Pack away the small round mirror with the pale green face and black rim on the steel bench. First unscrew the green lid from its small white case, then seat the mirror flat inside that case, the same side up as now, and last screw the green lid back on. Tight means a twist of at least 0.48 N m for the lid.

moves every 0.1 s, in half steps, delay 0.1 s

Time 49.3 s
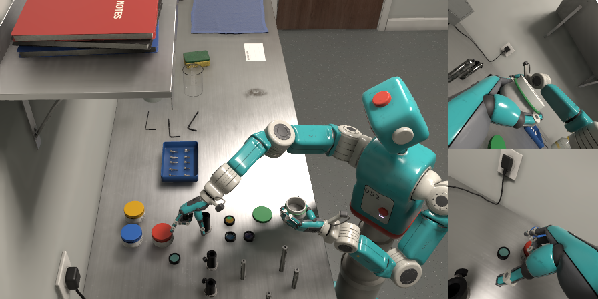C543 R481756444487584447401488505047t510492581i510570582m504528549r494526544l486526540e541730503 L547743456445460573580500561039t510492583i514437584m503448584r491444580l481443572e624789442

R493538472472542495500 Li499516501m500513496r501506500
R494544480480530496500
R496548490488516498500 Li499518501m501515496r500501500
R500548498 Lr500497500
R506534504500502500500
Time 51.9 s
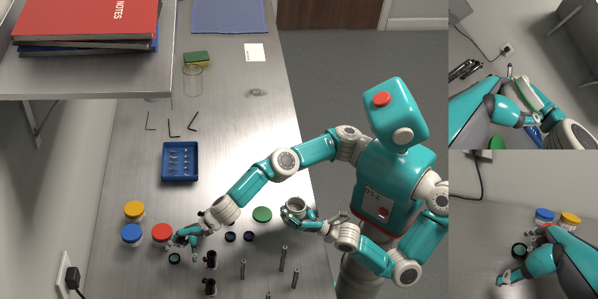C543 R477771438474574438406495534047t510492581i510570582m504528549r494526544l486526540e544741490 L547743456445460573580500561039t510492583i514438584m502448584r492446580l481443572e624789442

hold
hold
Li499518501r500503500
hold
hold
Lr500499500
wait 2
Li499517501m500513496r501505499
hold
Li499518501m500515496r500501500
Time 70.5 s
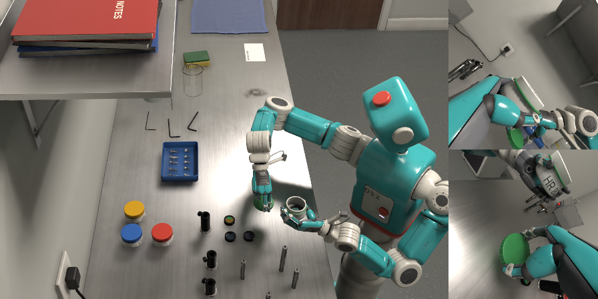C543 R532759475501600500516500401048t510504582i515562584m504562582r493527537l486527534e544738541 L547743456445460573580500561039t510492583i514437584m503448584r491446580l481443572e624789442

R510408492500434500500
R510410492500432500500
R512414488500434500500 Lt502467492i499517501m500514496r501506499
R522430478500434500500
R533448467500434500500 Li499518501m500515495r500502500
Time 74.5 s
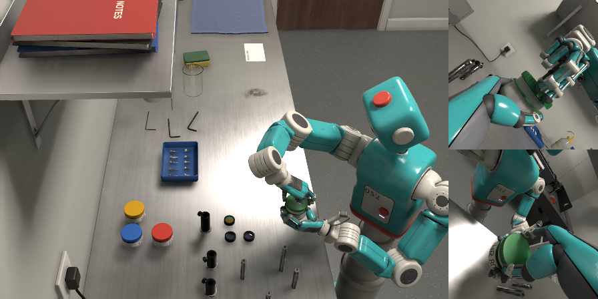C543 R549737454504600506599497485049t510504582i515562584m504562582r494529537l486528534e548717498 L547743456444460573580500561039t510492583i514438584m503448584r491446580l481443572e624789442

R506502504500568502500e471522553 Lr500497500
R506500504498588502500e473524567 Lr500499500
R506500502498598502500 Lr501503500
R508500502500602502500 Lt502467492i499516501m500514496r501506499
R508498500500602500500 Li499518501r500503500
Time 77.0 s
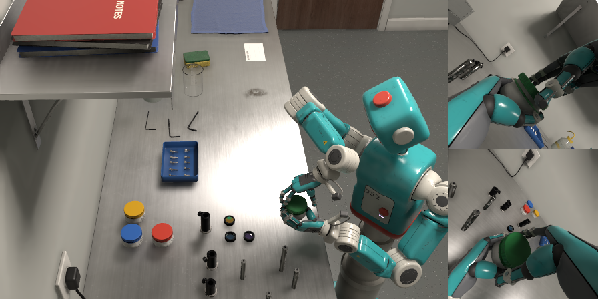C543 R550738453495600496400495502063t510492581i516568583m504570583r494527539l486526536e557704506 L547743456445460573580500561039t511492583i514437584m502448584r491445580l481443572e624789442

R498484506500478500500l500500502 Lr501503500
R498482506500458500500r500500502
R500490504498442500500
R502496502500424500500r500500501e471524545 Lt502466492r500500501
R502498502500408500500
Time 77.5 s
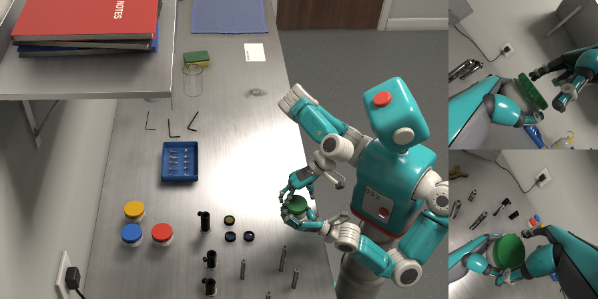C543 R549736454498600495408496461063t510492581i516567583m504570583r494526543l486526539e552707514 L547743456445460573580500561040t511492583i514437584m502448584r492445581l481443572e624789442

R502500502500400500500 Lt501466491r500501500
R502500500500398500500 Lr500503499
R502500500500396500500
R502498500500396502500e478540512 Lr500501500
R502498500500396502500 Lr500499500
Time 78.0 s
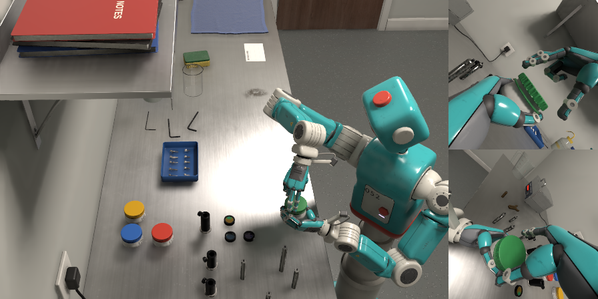C543 R549736454503600495474496403063t510492581i516567583m504570583r494526544l486526539e544719523 L547743456445460573580500561039t510491583i514437584m502448584r491445581l481443572e624789442

R504498500500396502500
R504500500500394500500 Lm501515495r501502500
R504500500500394500500 Lt502467492r501504500
R502500500500396502500e497508434
R504500500498396502500 Lr500501500
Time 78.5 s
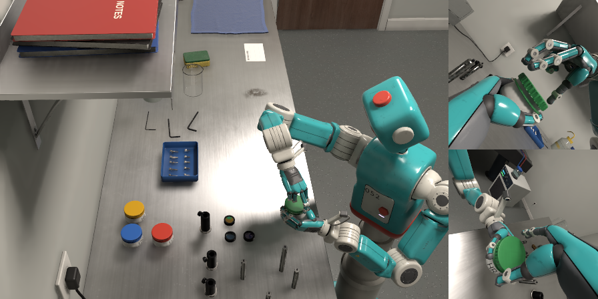C543 R549736454506600500562496422063t510492581i516567583m504570583r494526544l486526539e541725513 L547743456445460573580500561039t510492583i514437584m502448584r491445581l481443572e624789442

R504498500498402500500 Lr500499500
R504500500500414500500
R504500500500438500500 Lr500502500
R506500502500470502500 Lr500504500
hold
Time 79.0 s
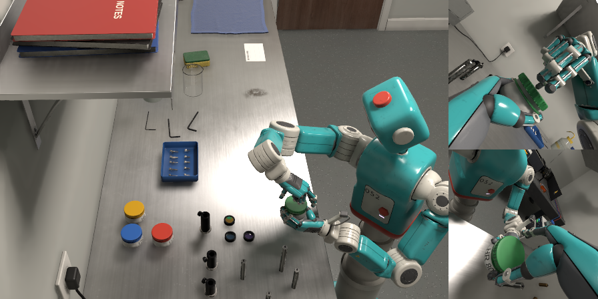C543 R549735454506600503597495474063t510492581i516567583m504570583r494526544l486526539e544725498 L547743456445460573580500561039t510492583i514437584m502448584r491445581l481443572e624789442

Lr501500500
Lr500496500
R504500500500500500500 Lr500499500
Lr500504499
Li498517501m501514496r501505499
Ri499503499r500500503l500500501
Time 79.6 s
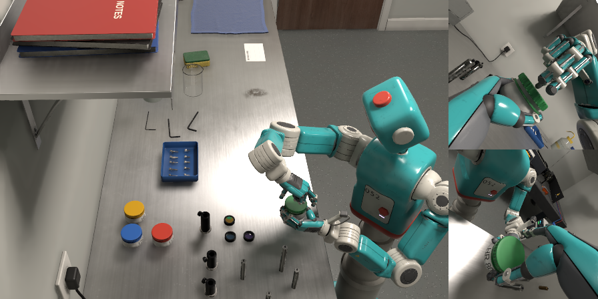C543 R549735454506600503597495475063t510492581i516567583m504570583r494526544l486526539e544725498 L547743456445460573580500561039t510492583i514437584m502448584r491444581l481443572e624789442

Rm499500500r499502517l501498510 Li499518501m501515496r500499500
Ri499502499r498519534l500506526
Ri499501500m498500500r498537532l496528531
Rm499500500r499538518l495543518 Lm501515495r500504500
Rr500523504l496533504
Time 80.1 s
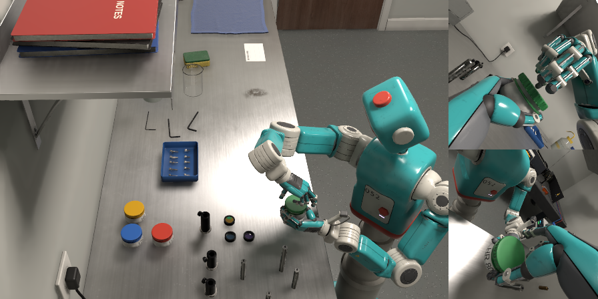C543 R549736454506600503597495475063t510492581i514568583m503570583r492542577l486532566e544725498 L547743456445460573580500561039t510492583i514437584m503447584r491444580l481443572e624789442

Rr500511499l499516496 Lr500502500
Rr500507499l500507497 Lr500496500
R504506504498500504500
R504518508496500510500e494502518 L504498500498500500500i499517501m500514496r501504499
R504520508494500510500t499507501i500493501m500495500r500495500l500497501 L504498500496500500500
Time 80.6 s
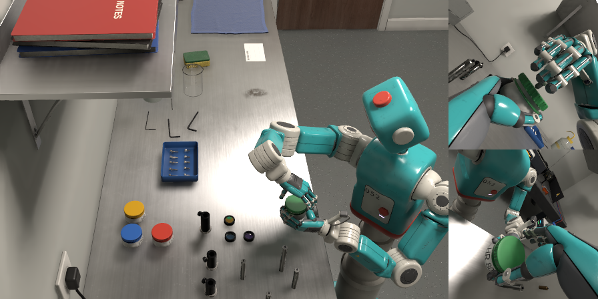C543 R549736454505600502597496475063t510492581i514569582m503570583r492570580l482568568e544725499 L547743456445460573580500561039t510492583i514437584m503448584r491443581l481443572e624789442

R504510504496500506500l500497502
Rt500507500i500494500m500495500r500495500 Lt503467491i499518501m501515495r500499500
Rt500505500i500496500m500495500r500495500l500494503
Rt500505500i500496500m500495500r500495500l500497501
Rt500505500i500500499m500495500r500495500l500496502 Lr500504500
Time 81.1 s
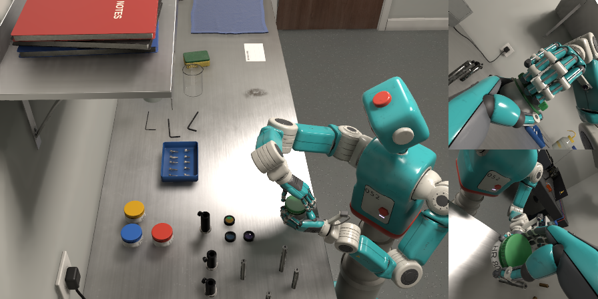C543 R549739455500600500597500475052t510501582i514561583m503563583r492562580l482563571e543725502 L547743456444461574580501561039t510491583i514437584m503447584r491444580l481443572e624789441

Rt500502500i500499500m500499500r500495500l500496501
Rt501518499i500491501m500496500 Li498518501m500515495r501502500
Rt502534493i499481500m500491500r500496500 Lr501497500
Rt503543485i499476497m500487498r501494500
Rm500487498r501493500 Lr500502500
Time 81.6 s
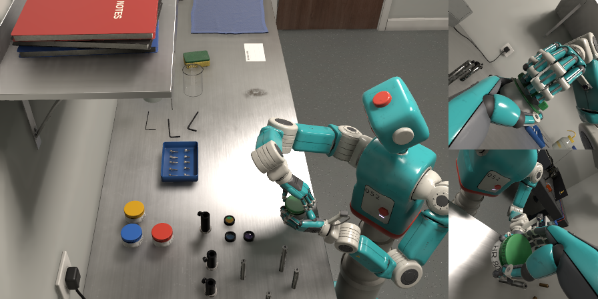C543 R549739455500600500597500475047t511504582i514560583m502562583r491559580l482558572e543725502 L547743456444461574580501561039t511491583i514437584m503448584r492444580l481443572e624789441

Rt503542484i499475496m501485498l500499500 Lt502467492i499517501m500513496r500506499
R506500500500514500500
R506500500500536500500l500499500 Li499518501m500515496r500499500
R506498500500560500500 Li499518501m501515495r500497500
R506498500500576500500
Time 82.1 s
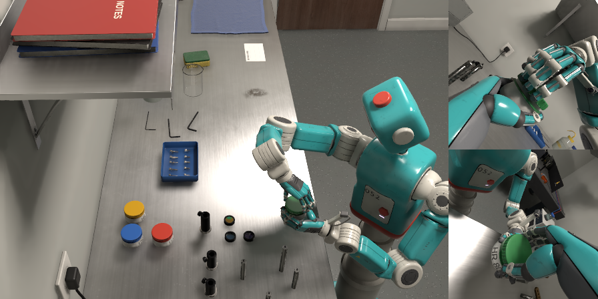C543 R549739454500600500591500459046t511504582i514560583m502561583r491559580l482557572e542726504 L547743456445461574580501560039t511492583i514437584m503448584r491445580l481443572e624789441

R506500500500584500500e497492550 Lr501504500
R506500498500586500500 Lt501467492i499517501m500513496r501506500
R506498498500586500500 Li499518501m500515496r500504500
R504498498500586500500 Lr500499500
R502500496500586500500
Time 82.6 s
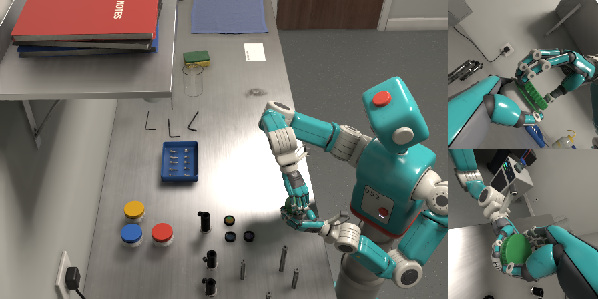C543 R550739454500600500531500405046t511504582i514560583m503561583r491559580l482556572e542724519 L547743456445461574580501560039t511491583i513437584m503448584r491445580l481443572e624789441

R502500496500588500500
R502498498500588500500t501542484e514472506 Lt500467491m501515495r501504500
R502498498500588500500
R500500498500582500500
R498500498500574500500t508542484i498477496r500493500 Lr500501500
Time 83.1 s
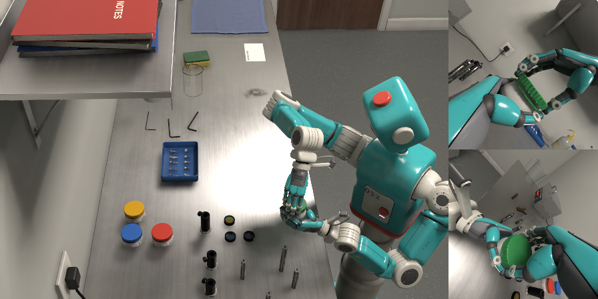C543 R550739453500600500464500407046t504504582i516558583m504562583r492560580l482556572e544718521 L547743457445461574580500560039t512491583i513437583m502448584r492445580l481443572e624789441

R498498500500554500500t513542484
R498498502500528500500t517543484i496479496e508486490
Rt519543484m496485498
Rt521543483 Lt498467491i501519501
hold
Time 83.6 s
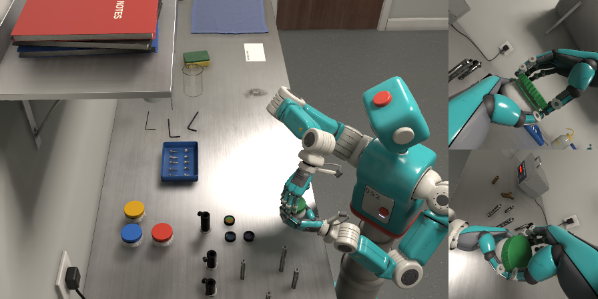C543 R550739453500600499439499421045t502504581i518556583m505561583r492560580l482556572e547714519 L547743457446461575581500559039t512491583i513437583m502448584r491445581l481443572e624788440

R500500500502506500500
R500500500502516500500 Lt497467491i500518501m501515495r501502500
R500498502502526500500
R500498502502536500500
R500498500502542500500
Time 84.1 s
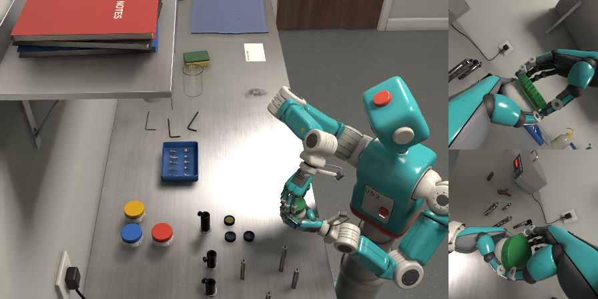C543 R550739453500600500431500428045t504504581i518556583m505561583r492560580l482556572e547713518 L547743457446461575581500559039t512491583i514437584m502448584r492445581l481443572e624788440

R500498500500542500500t518544482i494479496m496486498r499493500
R498498502500536500500 Lt496467491r500501500
R498498502502524500500
Lm502515495r500499500
hold
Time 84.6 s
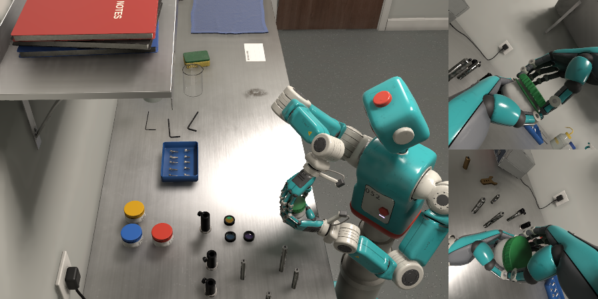C543 R549739453500600500416500446045t501503581i516556583m504561583r492561581l482556572e550710514 L547743457447461575581500558039t511491583i514438584m501448584r491445581l481443572e624788440

Lr500501500
Lt496467491r500504500
R500500504502494500500t508542480i498480496m498485497r501491499l500499500
R502500506502472500500t493525484i500477492m501481496r501495499l500488500
R506502506502456498500t493505500i501479492m502483496r501494499l500487500e488518522 Lt509466493i498513500m502516494r500502500
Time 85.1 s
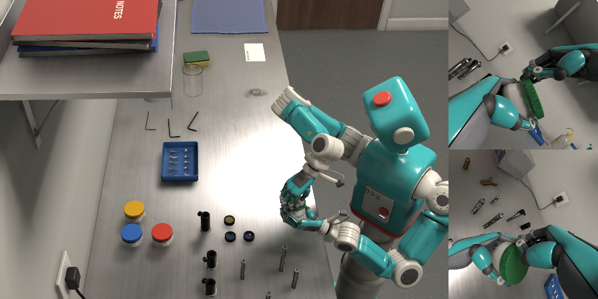C543 R549739452499600499418499442000t521545566i512545582m501551582r491554580l482555572e550710514 L547743457446462574580501559038t499493581i515441584m502448584r491445581l481443572e624789441

R506502508502450498500t494498507i502480492r500494500l500489500 Lt513465493r500501500
R506502508502460500500t496493508i503484494m501491497r500497500l500498500 Lt517464493i497511500
R506502506504478500500t494475515i502498501m500504501r500507502l499510500 Lt518464493i497511500
Rt493455516i502519503m500516502r500516501l500517499 Lt518463493m500515495r499502500
Rt494452510i501523500m500518501r500517500l500522496 Lt517463492r499501500
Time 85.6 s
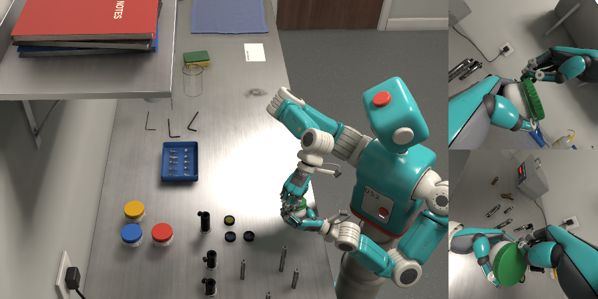C543 R549738453500600499440499420000t516542573i512546583m502550583r492553581l481549573e547714519 L547743457444461574580501561039t502494582i515442585m503449584r491445581l481443572e624789442

Rt494446505i502522497m500519499r500512499l501514496
Rt495450493r500508499
Rt496460487i501506499m500505499l500503498
Rt499484492l500502499 Lt509466491i498516500m501516494
R504496502498494498500t500505503
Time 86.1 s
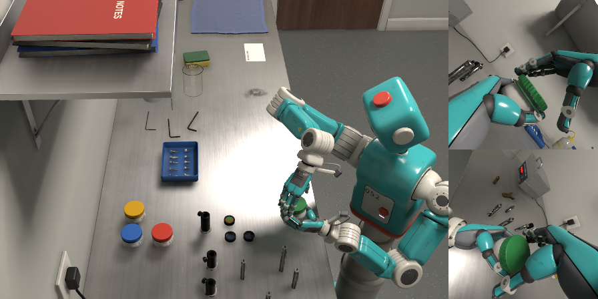C543 R549739453500600500440500420063t509482577i514569582m502570583r492570580l481567568e547714519 L547743456445461573580501561039t514492583i513438584m502448584r490445581l481443572e624789441

R502488502496484492500t501510505 Lt503467491r501500500
R500486502492470486500
R500492502490458482500t501506503 Lt499467492i501517501
R500496502488450478500
R500498502487442474500 Lt499467492r500502500
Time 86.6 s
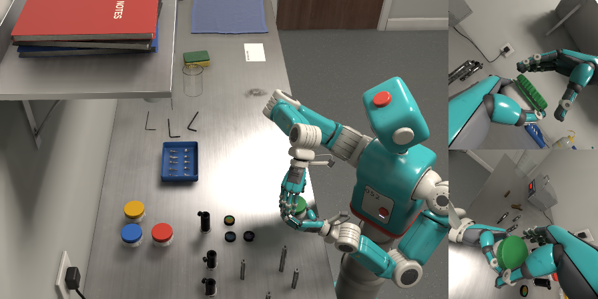C543 R549737454512599496461501408063t510491581i514570582m502570583r492570580l481569568e545718522 L547743456444461574580501561039t515491583i512438584m502448584r491445581l481443572e624789441

R500498502485438472500
R498500502485438472500 Lt499467492i501517501
R498500500485438472500
R500500500485436472500e489524464
R502500500485438472500 Lt500467492m501517494r501501500
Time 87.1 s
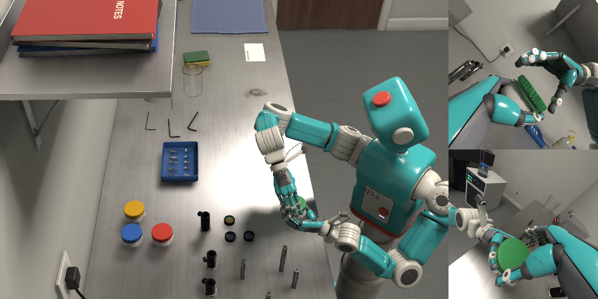C543 R549737454539592497514491401063t510492581i514570582m502570583r492570580l481569568e540728521 L547743456444461574580501561039t511492583i513438584m502447584r491445581l481443572e624789441

R502500500485444476500
R502500502488458482500
Lt500467492r500504500
hold
hold
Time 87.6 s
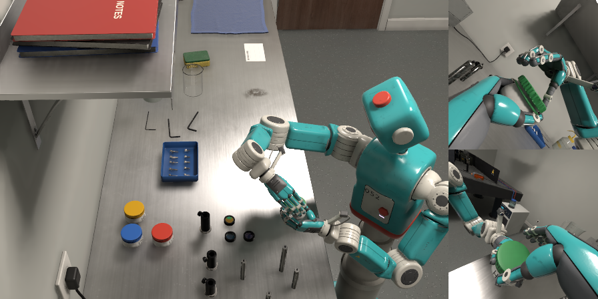C543 R549737454553584505544477413063t510492581i514570582m502570583r492570580l481569568e539732512 L547743456444461574580501561039t510492583i513438584m503447584r491445581l481443572e624789441

R504508502498500498500 Li500517501r500502500
R504518502496500494500
R504522502496500494500
R504520502496500494500e496524502
R506512502e496520496
